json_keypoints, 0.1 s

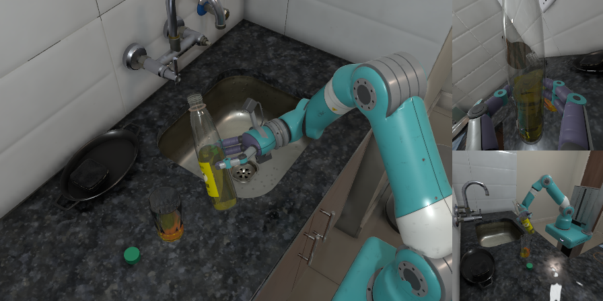R 478 33 1034, 42 91 0, 78 -36 -52, 42, tips 0 -29 122, 10 28 123, -10 28 123. Camera 157 436 1685, 38 -52 -77, -81 -59 -1
{"arm": {"points": [428.0, -75.5, 1034.6, 454.4, 44.6, 1050.4, 502.6, 22.2, 1018.2], "thumb": [0.0, -28.5, 121.6], "index": [9.7, 27.9, 123.0], "middle": [-9.7, 28.2, 123.2]}}

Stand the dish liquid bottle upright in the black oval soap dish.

{"arm": {"points": [453.2, -82.0, 1037.5, 493.5, 33.1, 1047.1, 531.6, 11.4, 1028.2], "thumb": [0.0, -6.3, 114.9], "index": [9.7, 9.7, 118.0], "middle": [-9.7, 9.2, 117.9]}}
